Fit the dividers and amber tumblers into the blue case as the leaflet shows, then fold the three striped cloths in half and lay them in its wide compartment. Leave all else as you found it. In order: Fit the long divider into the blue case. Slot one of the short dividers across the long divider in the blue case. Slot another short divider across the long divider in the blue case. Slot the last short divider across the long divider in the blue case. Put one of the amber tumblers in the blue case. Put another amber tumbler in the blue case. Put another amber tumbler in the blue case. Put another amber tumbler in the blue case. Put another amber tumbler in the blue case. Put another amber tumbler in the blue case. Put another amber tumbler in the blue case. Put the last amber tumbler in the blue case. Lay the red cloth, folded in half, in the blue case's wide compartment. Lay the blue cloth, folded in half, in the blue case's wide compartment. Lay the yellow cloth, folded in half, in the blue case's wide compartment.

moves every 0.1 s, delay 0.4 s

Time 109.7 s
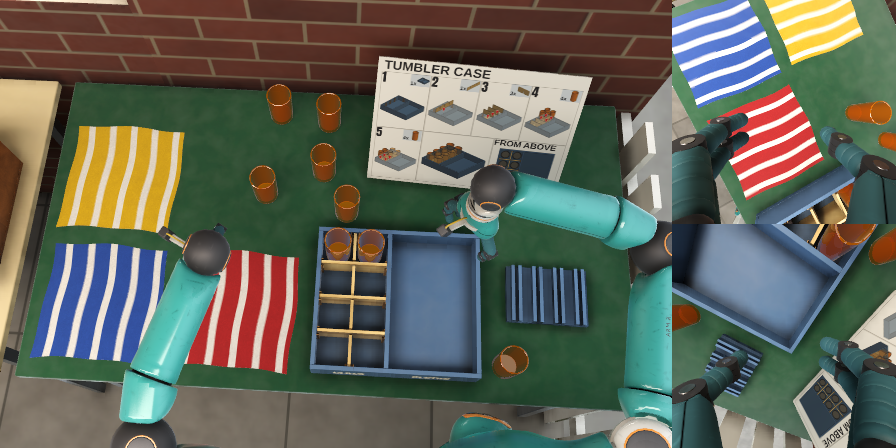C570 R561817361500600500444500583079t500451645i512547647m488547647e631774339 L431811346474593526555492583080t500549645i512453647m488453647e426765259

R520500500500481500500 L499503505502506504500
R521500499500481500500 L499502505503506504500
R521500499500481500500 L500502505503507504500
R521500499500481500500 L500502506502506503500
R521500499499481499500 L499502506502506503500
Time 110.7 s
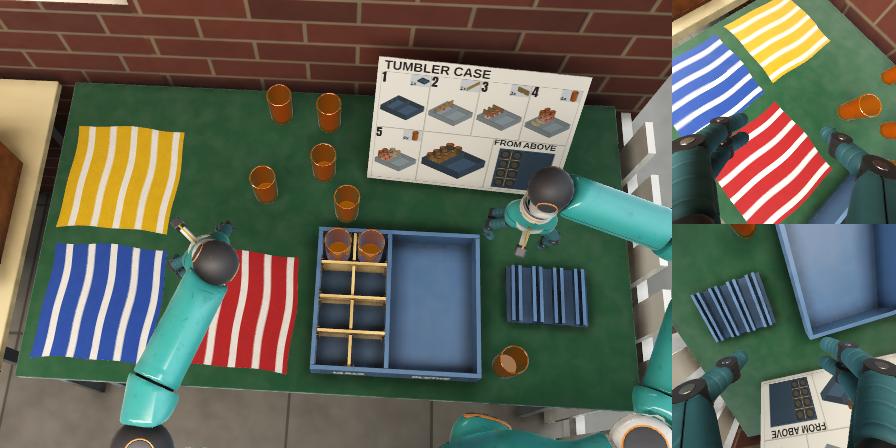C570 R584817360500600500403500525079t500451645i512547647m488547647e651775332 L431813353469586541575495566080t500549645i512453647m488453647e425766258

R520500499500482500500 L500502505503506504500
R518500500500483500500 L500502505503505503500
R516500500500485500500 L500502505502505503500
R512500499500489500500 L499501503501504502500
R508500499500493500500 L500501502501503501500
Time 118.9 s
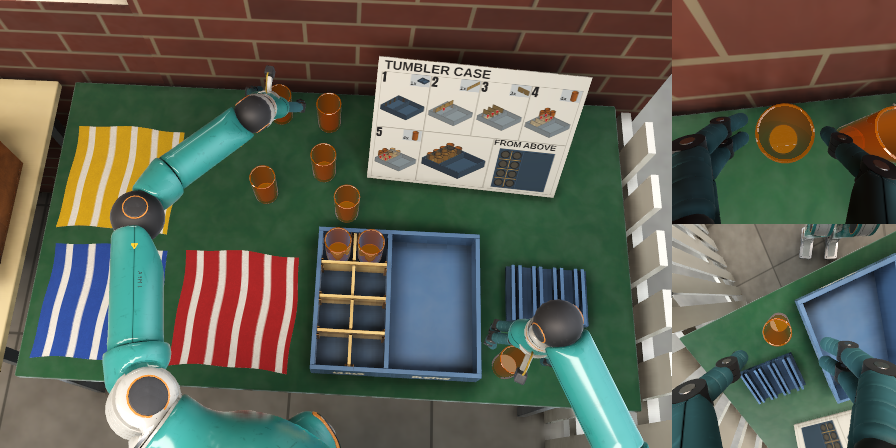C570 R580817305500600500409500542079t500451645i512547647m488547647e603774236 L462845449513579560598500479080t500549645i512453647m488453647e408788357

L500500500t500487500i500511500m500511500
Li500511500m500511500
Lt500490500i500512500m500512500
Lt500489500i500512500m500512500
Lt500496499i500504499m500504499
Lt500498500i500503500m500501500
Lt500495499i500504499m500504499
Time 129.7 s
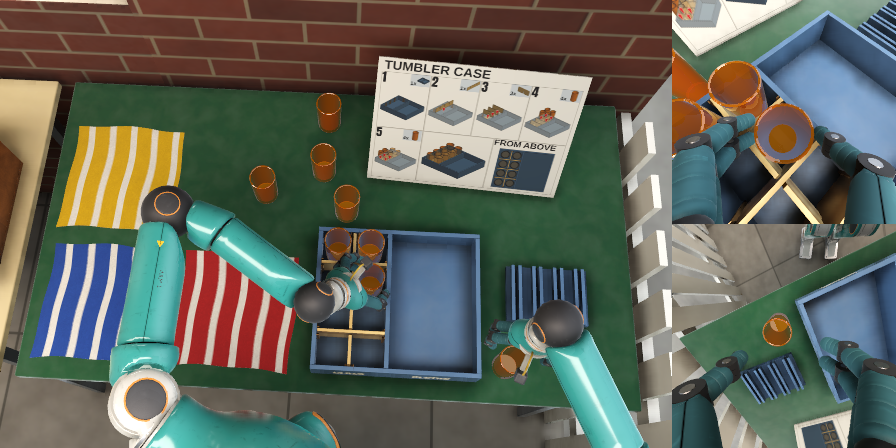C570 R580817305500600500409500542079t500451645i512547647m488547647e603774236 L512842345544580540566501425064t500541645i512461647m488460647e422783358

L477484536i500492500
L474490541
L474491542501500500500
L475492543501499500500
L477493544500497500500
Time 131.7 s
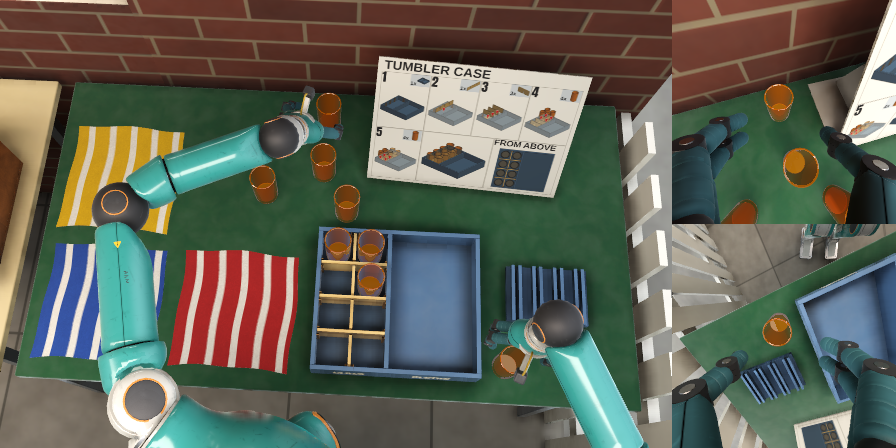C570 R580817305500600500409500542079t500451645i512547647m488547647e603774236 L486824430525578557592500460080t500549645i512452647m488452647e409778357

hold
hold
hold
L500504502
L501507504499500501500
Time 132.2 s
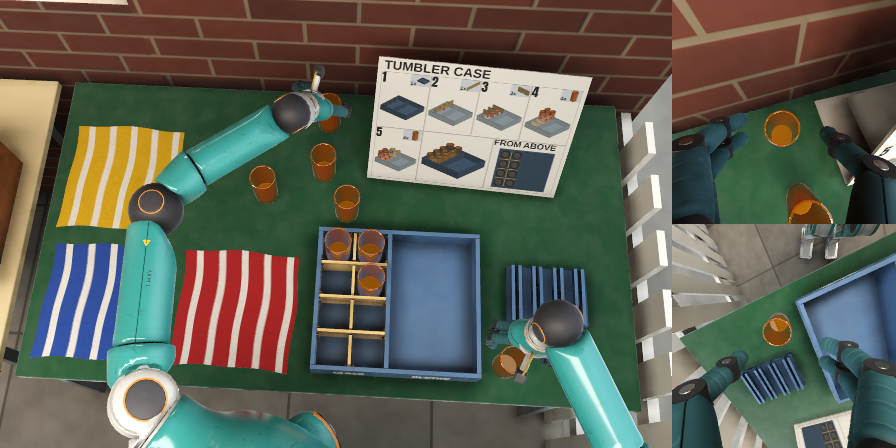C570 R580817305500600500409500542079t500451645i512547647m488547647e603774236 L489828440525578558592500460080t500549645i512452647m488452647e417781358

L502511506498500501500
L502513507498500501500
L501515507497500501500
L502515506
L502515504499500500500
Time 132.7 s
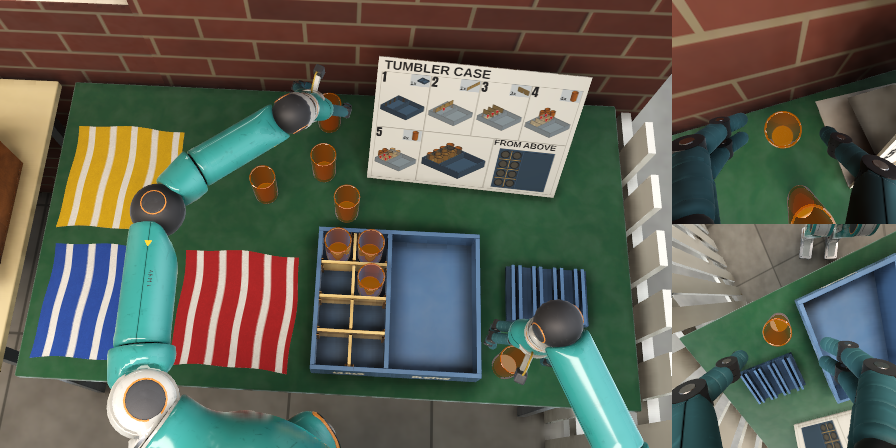C570 R580817305500600500409500542079t500451645i512547647m488547647e603774236 L489830441524579557592501460080t500549645i512452647m488452647e420783358

L500516502
L500515500
L500513500
L500509500
L500507500
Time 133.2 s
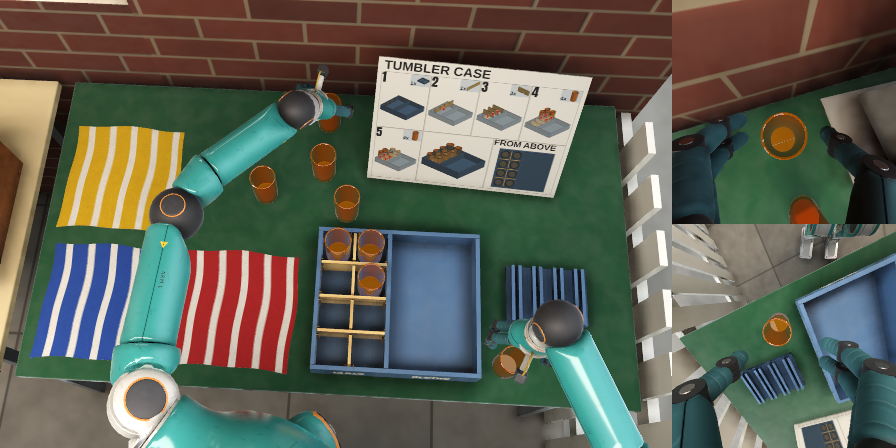C570 R580817305500600500409500542079t500451645i512547647m488547647e603774236 L490839444524581554592500460080t500549645i512452647m488452647e426787358

L500504500
hold
hold
hold
Lt500491500i500508500m500508500
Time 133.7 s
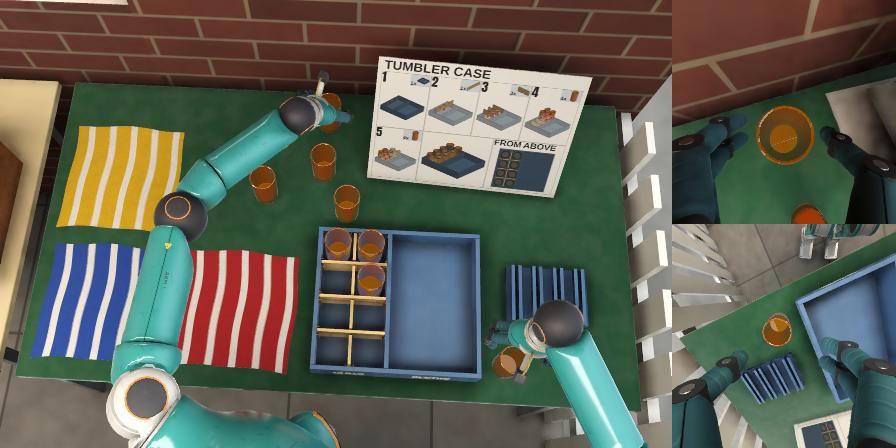C570 R580817305500600500409500542079t500451645i512547647m488547647e603774236 L490844444524581554592500460080t500549645i512452647m488452647e426790357

Lt500487500i500512500m500512500
Li500512500m500512500
Lt500489500i500512500m500512500
Lt500499500i500501500m500501500
Lt500496499i500503499m500503499
Lt500491498i500505499m500506499
Lt500484496i500511498m500511498
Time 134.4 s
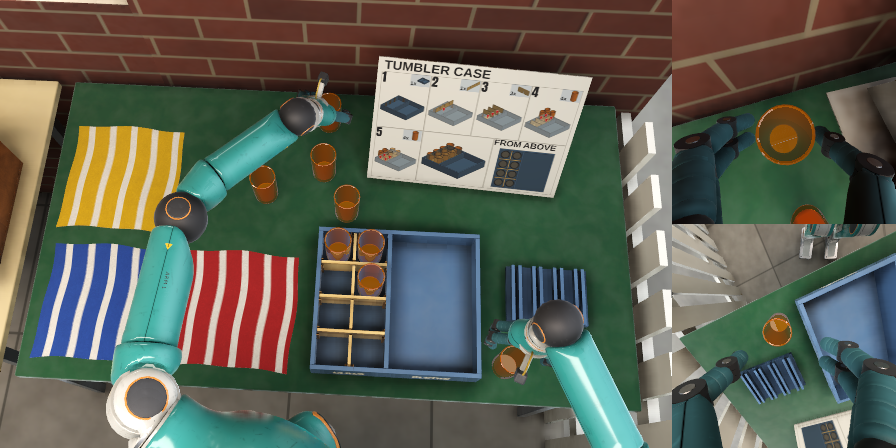C570 R580817305500600500409500542079t500451645i512547647m488547647e603774236 L490844444524581554592500460058t500537646i512463647m488463647e426790357

hold
Lt500484496i500513497m500515497
hold
Li500513498
Li500512498
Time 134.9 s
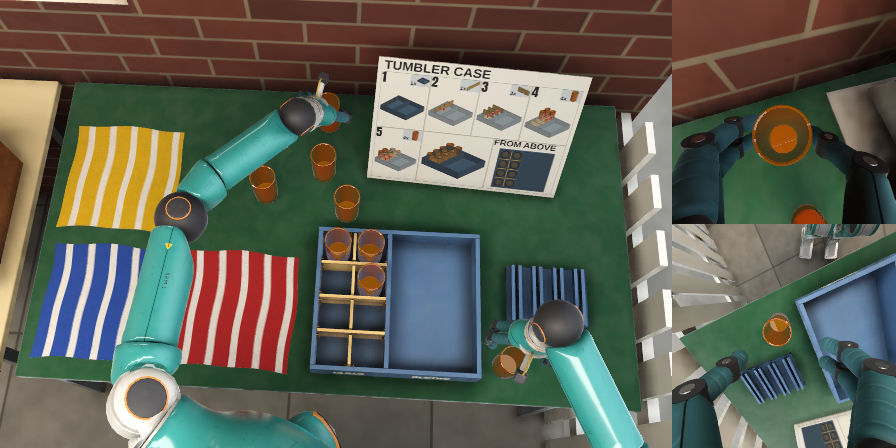C570 R580817305500600500409500542079t500451645i512547647m488547647e603774236 L490844444524581554592500460048t500532645i512468646m488466646e426790357

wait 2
L500489500
L500476499
L499463494
L497458488
L495456482
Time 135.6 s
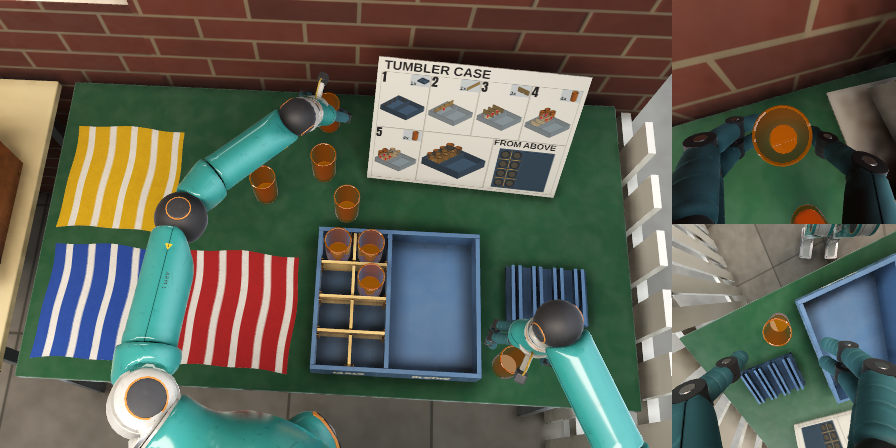C570 R580817305500600500409500542079t500451645i512547647m488547647e603774236 L490844444523581554592500460047t500532645i512469646m488467646e426789358

L495459477
L496462473499501500500e478475498
L497467469499502500500
L500480461499504500500
L503491455499506500500
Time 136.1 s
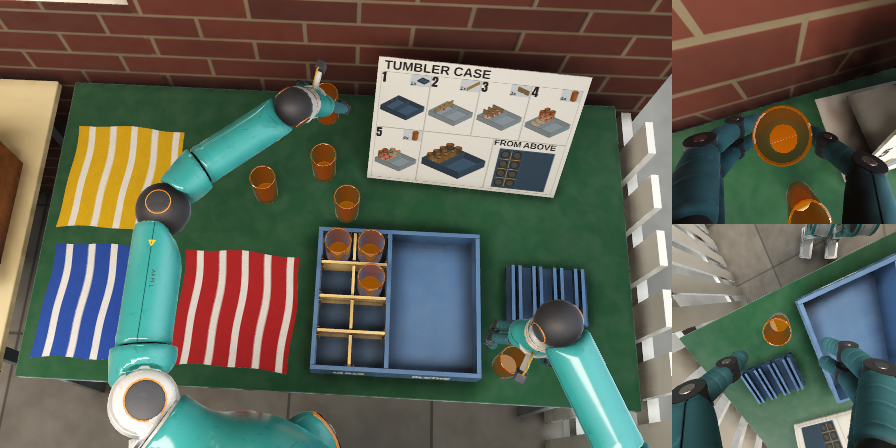C570 R580817305500600500409500542079t500451645i512547647m488547647e603774236 L488823438523581554592500460047t500532645i512469646m488467646e416777358

L504498453499507500500
L504499453499507500500
L504499452499507500500
L504499452499507500500
L504499452499507500500
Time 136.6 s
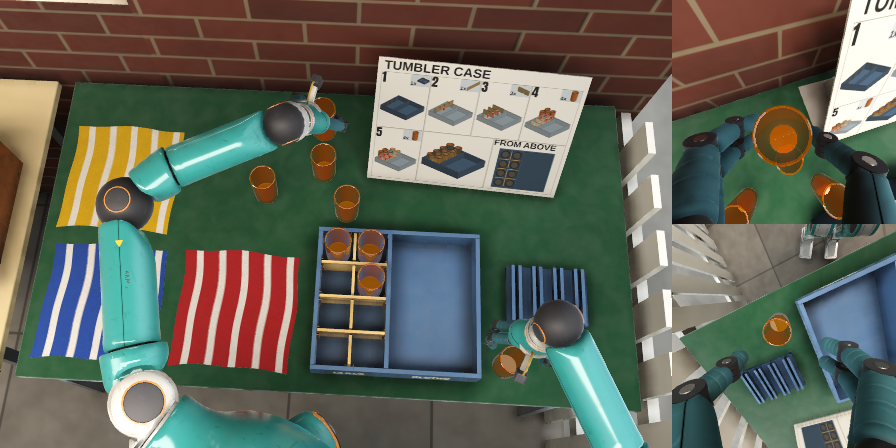C570 R580817305500600500409500542079t500451645i512547647m488547647e603774236 L489811415528581552588500453047t500532645i512469646m488467646e404770355

L505499452499507500500
L504499453499506500500e495493497
L504499453499506500500e498491497
L504498452499505500500
L505499452499505500500
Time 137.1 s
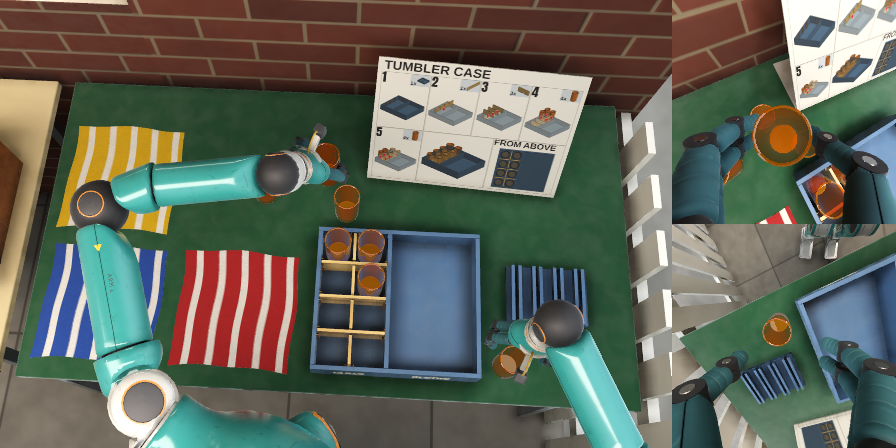C570 R580817305500600500409500542079t500451645i512547647m488547647e603774236 L491811391534581548582500443047t500532645i512469646m488467646e397768353

L505500453499505500500
L505500453500504500500
L504504454500504501500
L503509458499504501500
L502520473e512506505
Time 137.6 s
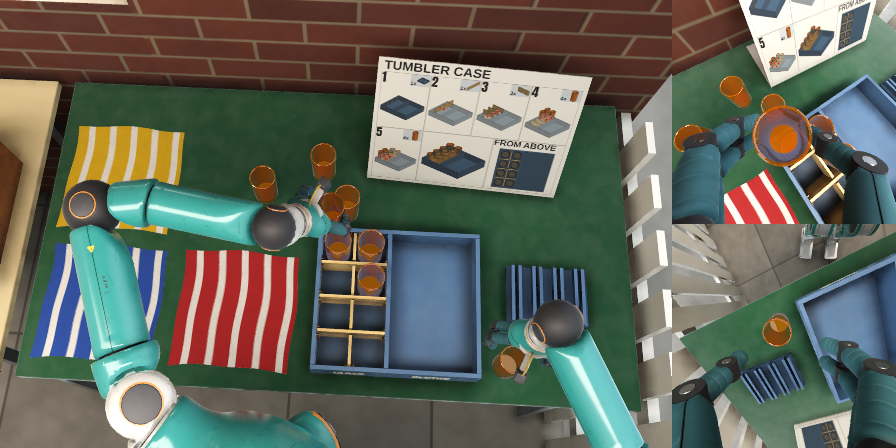C570 R580817305500600500409500542079t500451645i512547647m488547647e603773235 L493810365538581545576500435047t500532645i512469646m488467646e398765353

L501529489e507512505
L500527498e503514504
L500518501500501500500e499510502
L499509501
L499503500
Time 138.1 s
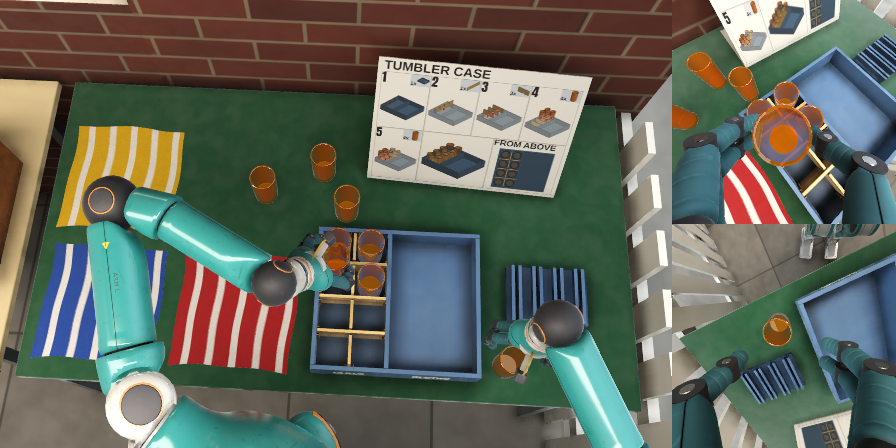C570 R580817305500600500409500542079t500451645i512547647m488547647e603774236 L495817345540581542572500431047t500532645i512469646m488467646e405768355

hold
hold
hold
L500500501
L500502501501500502500
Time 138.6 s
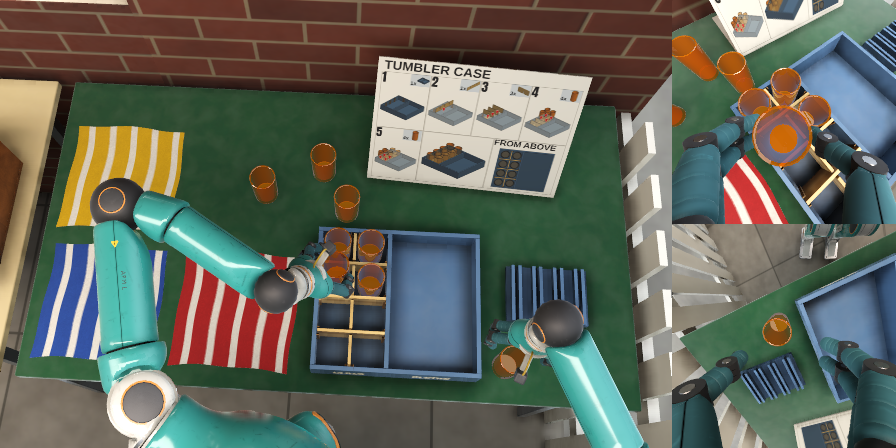C570 R580817305500600500409500542079t500451645i512547647m488547647e603774236 L495824346540581542572500430047t500532645i512469646m488467646e405770356

L500503502502500503500
L501502501502500502500
L500503501
L500505500
L500506500
L500506500
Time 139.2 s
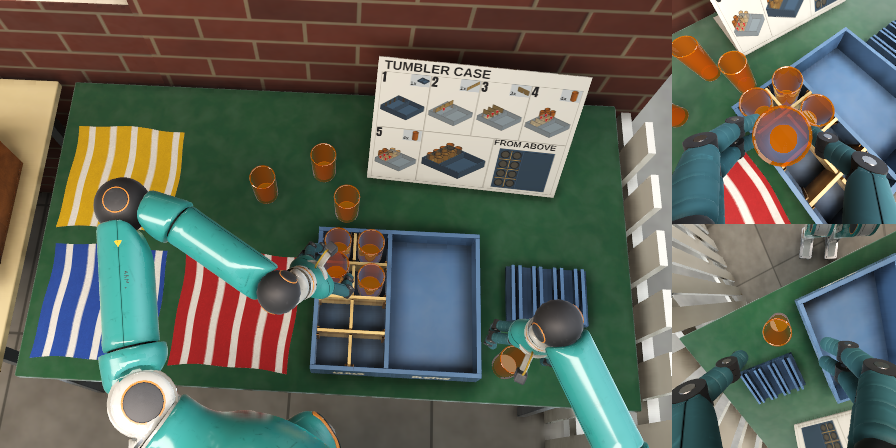C570 R580817305500600500409500542079t500451645i512547647m488547647e603774236 L495825346538582543571504430047t500532645i512469646m488467646e407771356

L500505500
L500505499
L500505499
L500505500
L500505500
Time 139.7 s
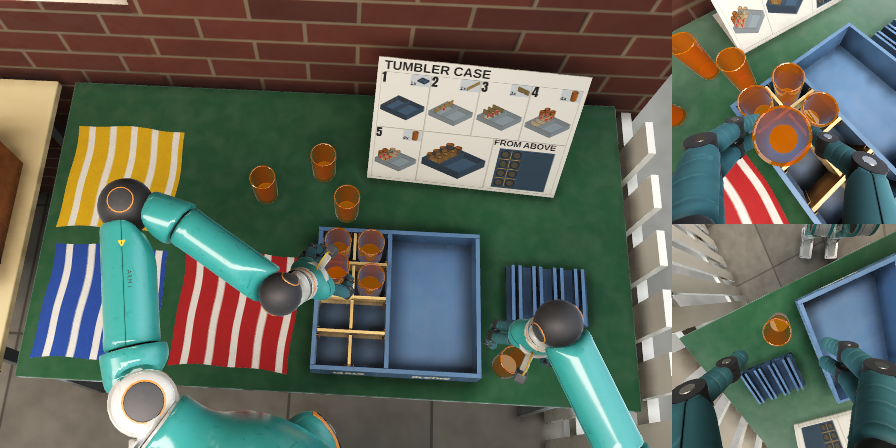C570 R580817305500600500409500542079t500451645i512547647m488547647e603774236 L495828346538581544572504430047t500532645i512469646m488467646e407773356

L500505500
L500505500
L500505500
L500506500
L499506500
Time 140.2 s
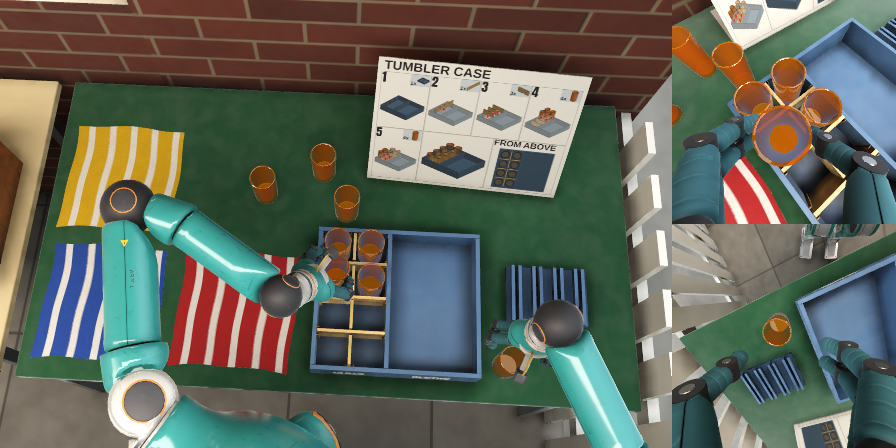C570 R580817305500600500409500542079t500451645i512547647m488547647e603774236 L495831346538581544572504430047t500532645i512469646m488467646e408775357

L499505500
L500504500
L500505499
L500506499
L500505500
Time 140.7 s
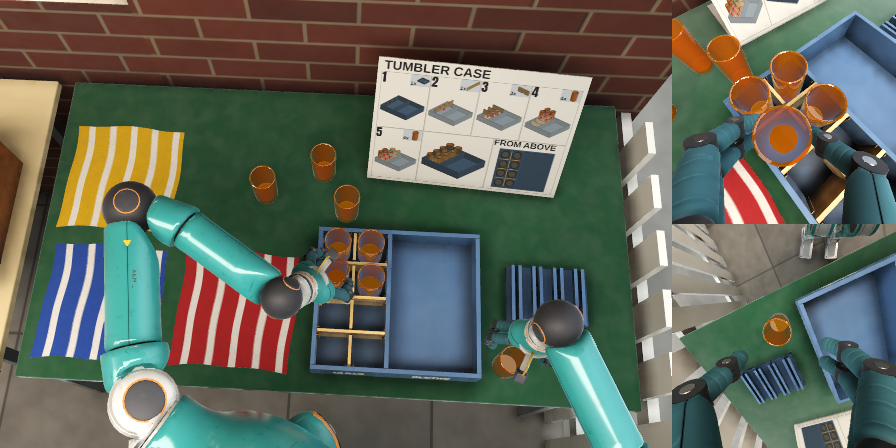C570 R580817305500600500409500542079t500451645i512547647m488547647e603774236 L495834346538582544572504430047t500532645i512469646m488467646e408777357

L500505500
L500505500
L500505500
L500505500
L500506500
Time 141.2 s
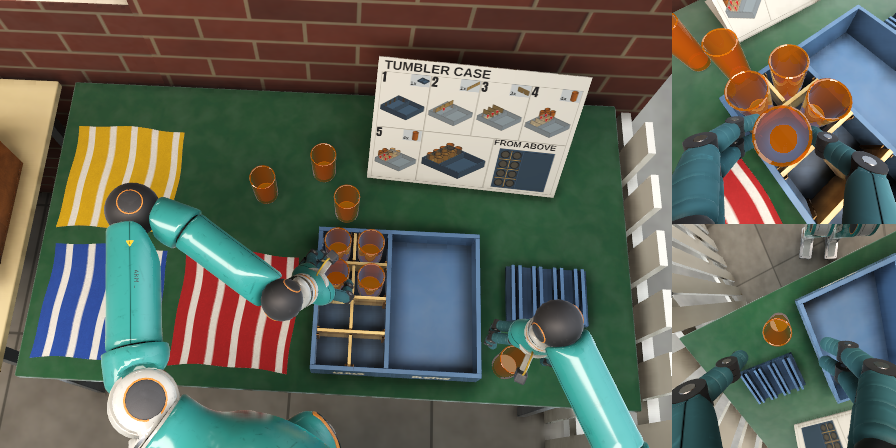C570 R580817305500600500409500542079t500451645i512547647m488547647e603774236 L495838346538581544572504430047t500532645i512469646m488467646e408779357

L500506500
L500505500e502500500
L500504500
L500504500
L499504499
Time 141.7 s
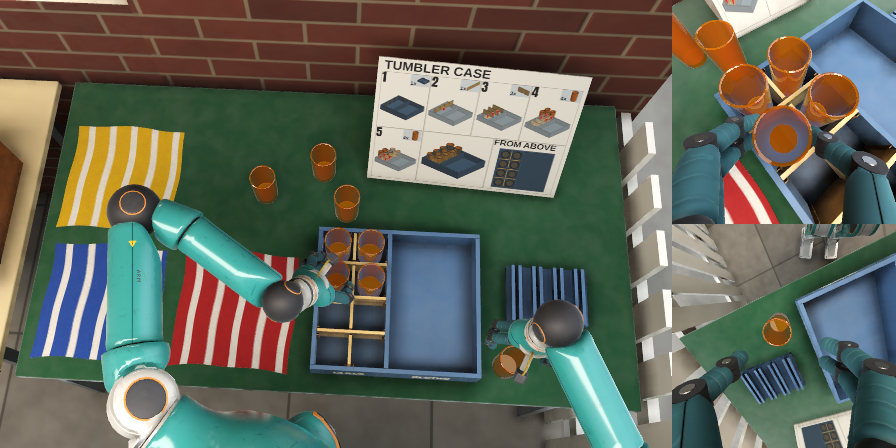C570 R580817305500600500409500542079t500451645i512547647m488547647e603774236 L495841346538582544572504430047t500532645i512469646m488467646e408782357

L499503499
L500499500
hold
hold
L500500500
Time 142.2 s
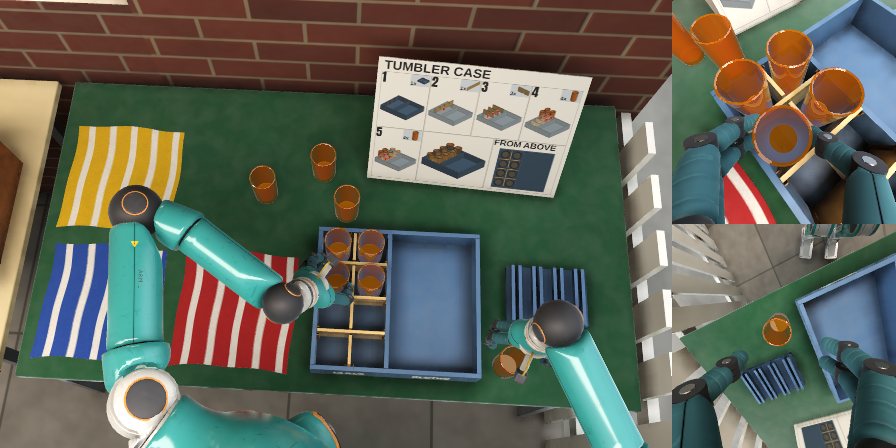C570 R580817305500600500409500542079t500451645i512547647m488547647e603774236 L495842346538581544572504430047t500532645i512469646m488467646e409782357

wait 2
Lt500492499i500506499m500507499
Lt500501500i500501500m500501500
Lt500501500i500498500m500498500
Lt500502500i500497500m500497500
Lt500503500i500496500m500496500
Lt500506500i500493500m500494500
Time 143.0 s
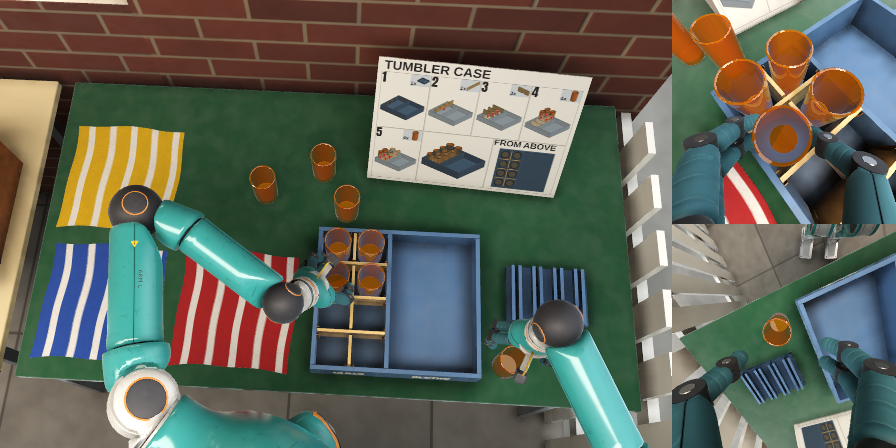C570 R580817305500600500409500542079t500451645i512547647m488547647e603774236 L495842346538581544572504430048t500533645i512469646m488467646e409782357

Lt500506500
Lm500497500
hold
hold
hold
hold
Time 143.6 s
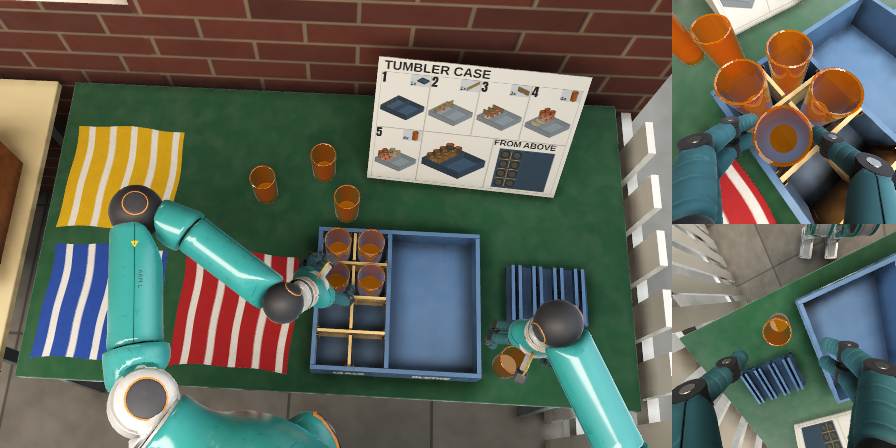C570 R580817305500600500409500542079t500451645i512547647m488547647e603774236 L495842346538581544572504430062t500540645i512462646m488461646e409782357

L500489500
L500477500
L500467503499498500500
L501463506497495500500t500504500i500496500m500496500
L502474510494491500500t500508500i500491500m500492500
L502489513491488499500
L502496515490486499500
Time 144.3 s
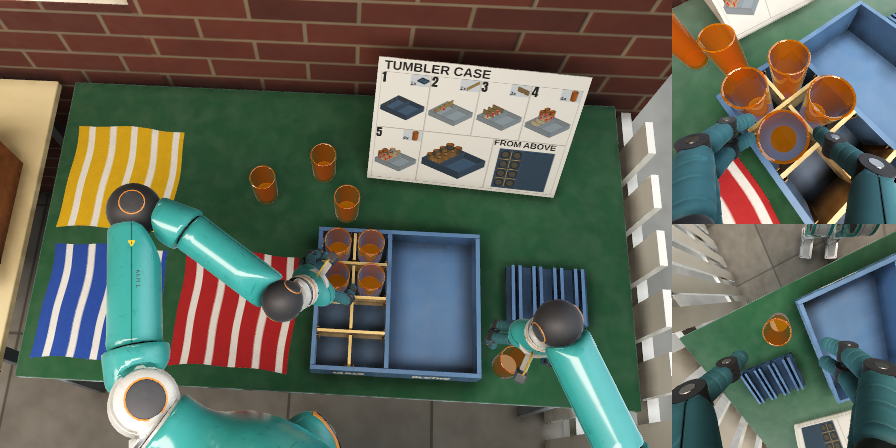C570 R580817305500600500409500542079t500451645i512547647m488547647e603774236 L495836346538582544572504430063t500541645i512461646m488460646e408776357

L502497516490485499500
L503497515491486499500e503496500
L502497515491486499500
L502497515491486499500
L502497516490486499500
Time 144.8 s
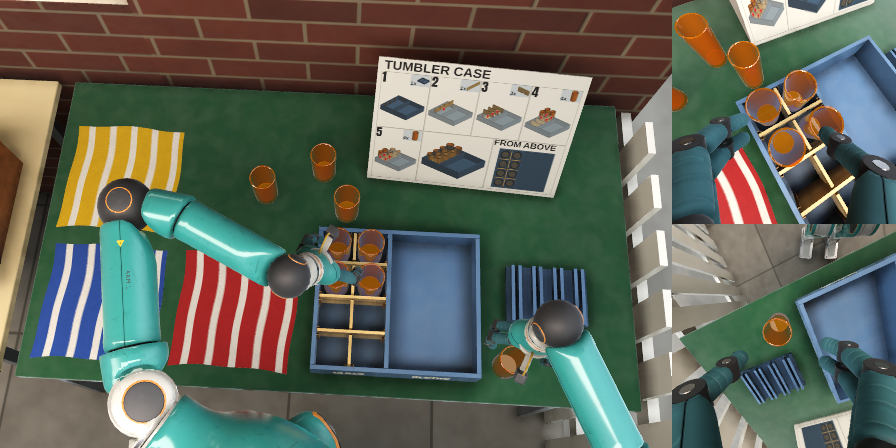C570 R580817305500600500409500542079t500451645i512547647m488547647e603774236 L495826353531587538584494447079t500548645i512452646m488453646e408772356

L501498516490486499500
L501498516491486499500
L502498515491486500500
L502499516492485500500
L503501516493485501500
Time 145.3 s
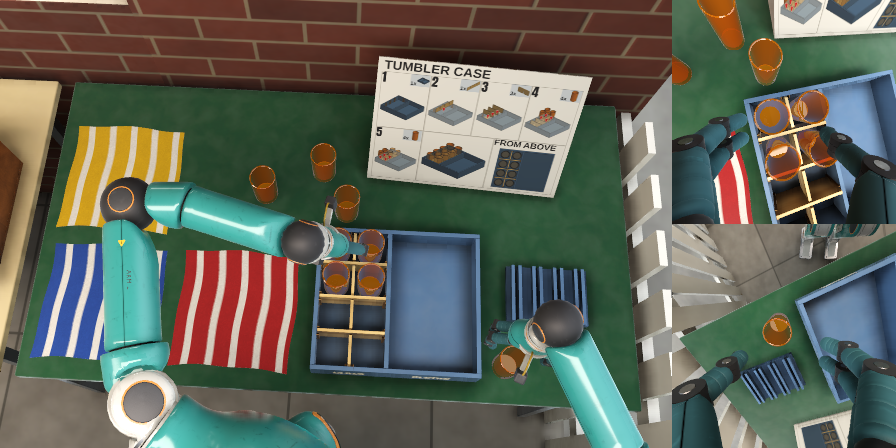C570 R580817305500600500409500542079t500451645i512547647m488547647e603774236 L496824361523593529595484473079t500548645i512452646m488453646e409772357

L503503516494485502500
L503503517495484502500
L503503517495484502500
L503504517495484503500
L503504517495484503500
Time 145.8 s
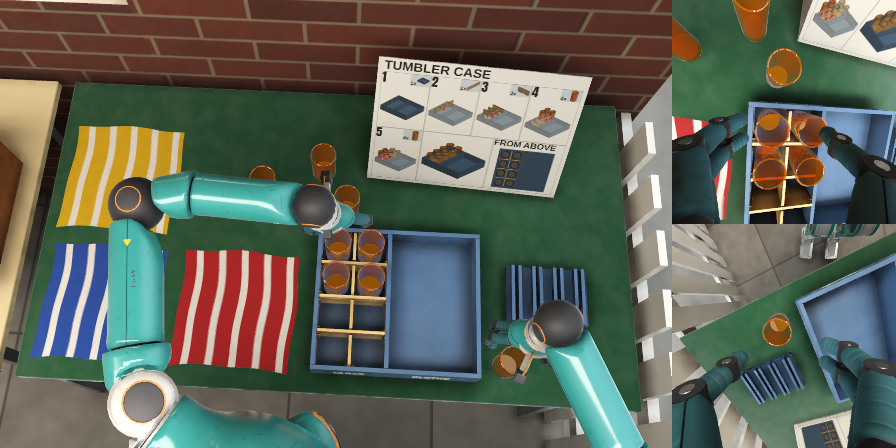C570 R580817305500600500409500542079t500451645i512547647m488547647e603774236 L497824369516597519598483503079t500548645i512452646m488453646e414773357

L503503516494484502500
L503503517495484502500
L503503517495484502500
L503503516495485502500
L503503515495486502500
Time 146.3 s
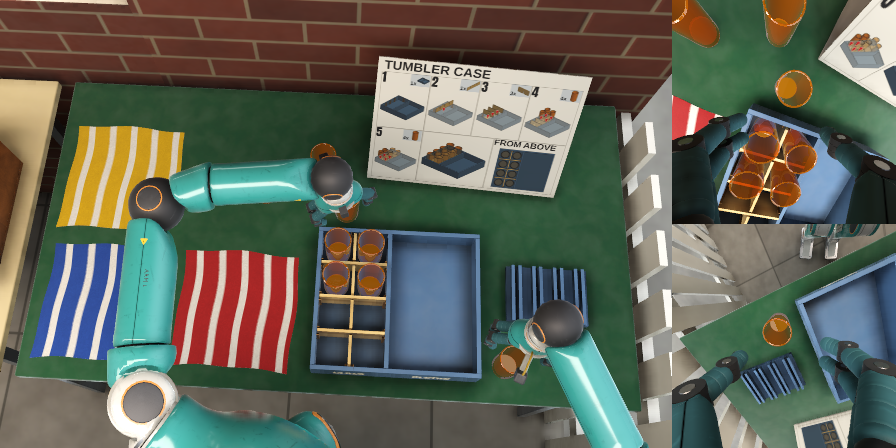C570 R580817305500600500409500542079t500451645i512547647m488547647e603774236 L499826378507599512593489535079t500548645i512452646m488453646e422774358

L502503513496488502500
L502503510497491502500
L501502507498493501500
hold
L500500501
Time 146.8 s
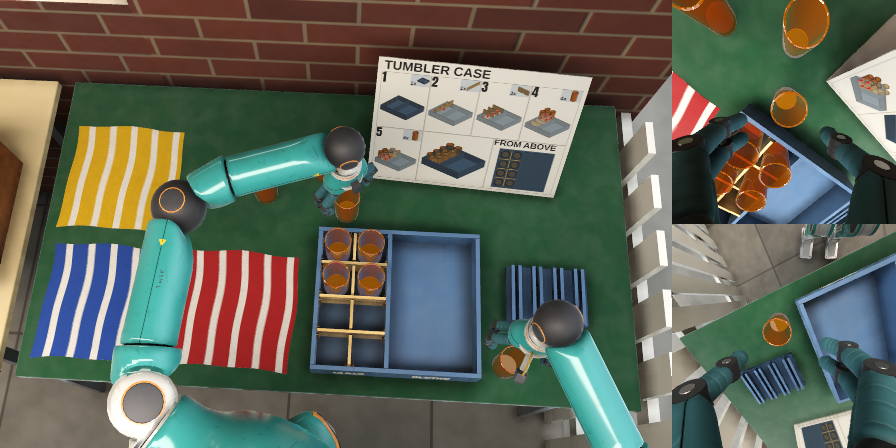C570 R580817305500600500409500542079t500451645i512547647m488547647e603774236 L500828386501600502580498560079t500548645i512452646m488453646e431776357

hold
hold
L500505500
L500510500
L500515500
L500517500
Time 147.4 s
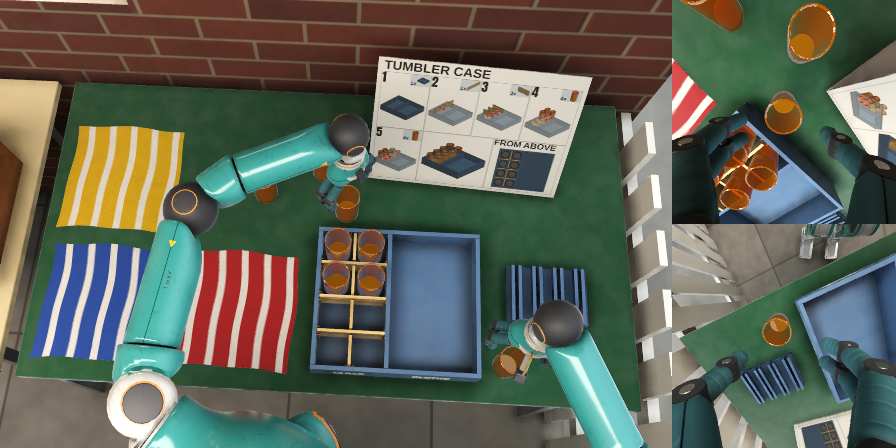C570 R580817305500600500409500542079t500451645i512547647m488547647e603774236 L501828389500600500575500567079t500548645i512452646m488453646e434776357

L500519500
L499519499
L500517499
L500515500
L500512501
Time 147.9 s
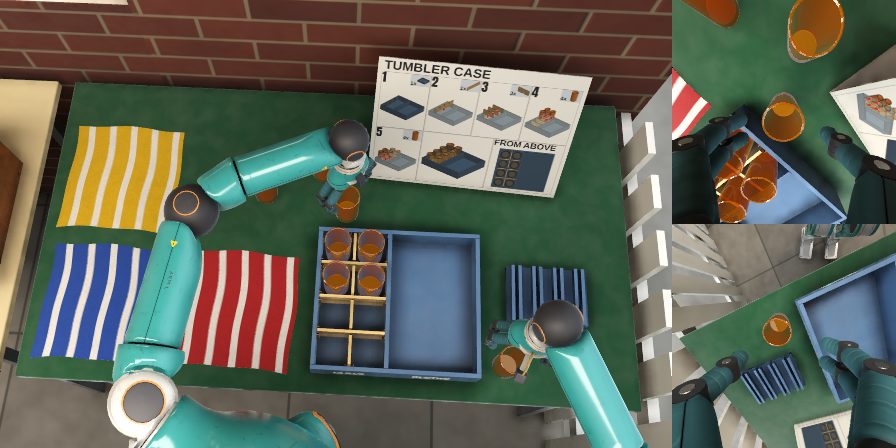C570 R580817305500600500409500542079t500451645i512547647m488547647e603774236 L501837389500600500575501567079t500548645i512452646m488453646e433780357

L500508500
hold
L500501500
hold
hold
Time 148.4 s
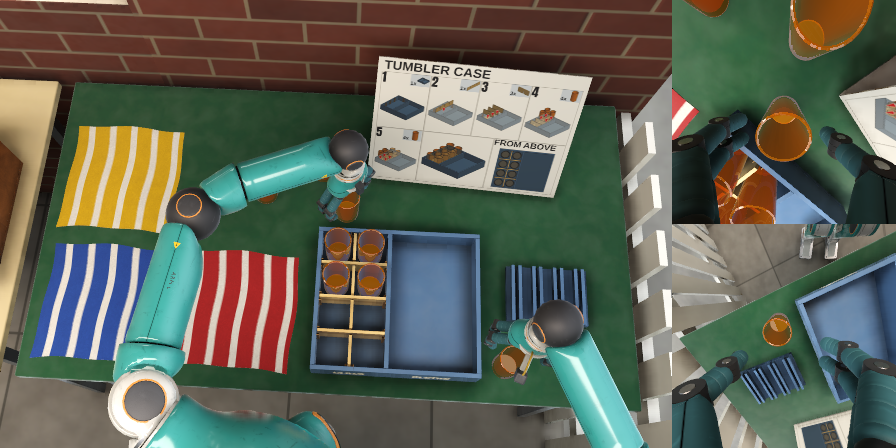C570 R580817305500600500409500542079t500451645i512547647m488547647e603774236 L501844389500600500575500567079t500548645i512452646m488453646e433784357

Lt500494500i500505500m500505500
Lt500487500i500512500m500512500
Li500512500m500512500
Lt500488500i500512500m500512500
Lt500494500m500507500
Lt500496500i500503500m500503500
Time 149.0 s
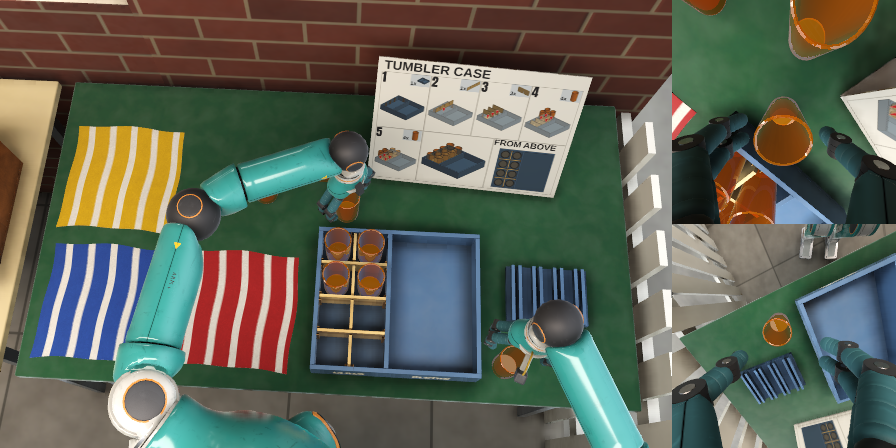C570 R580817305500600500409500542079t500451645i512547647m488547647e603774236 L501844389500600500575500567070t500544645i512456646m488457646e433784357

Lt500491498i500506499m500506499
Lt500485497i500510498m500511498
Li500511498m500512498
Lt500484496i500513497m500514497
Li500513498m500515497
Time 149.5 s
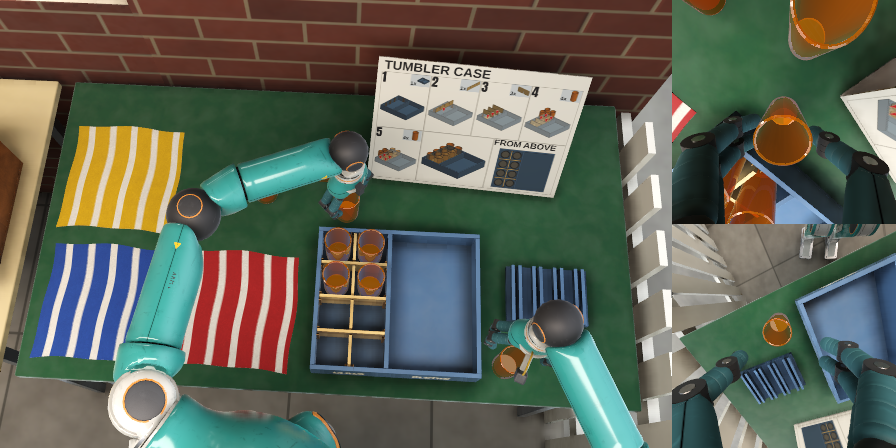C570 R580817305500600500409500542079t500451645i512547647m488547647e603774236 L501844389500600500575500567049t500533645i512467646m488467646e433784357

Lt500484496
Lm500514497
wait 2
L500489500
L500476500
L500462499
L500455498
L501451497
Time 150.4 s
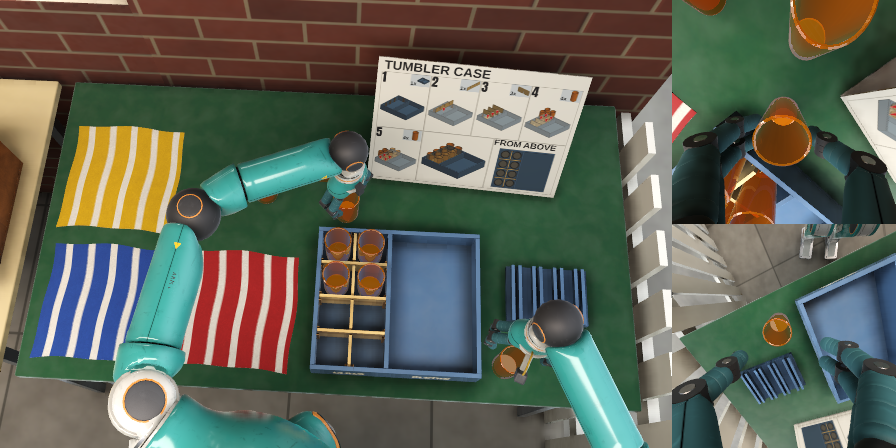C570 R580817305500600500409500542079t500451645i512547647m488547647e603774236 L501843389500600500575501567046t500531645i512469646m488468646e433783357

L501454494
L503464481500500500500e497478497
L506475468
L507486459
L508493455
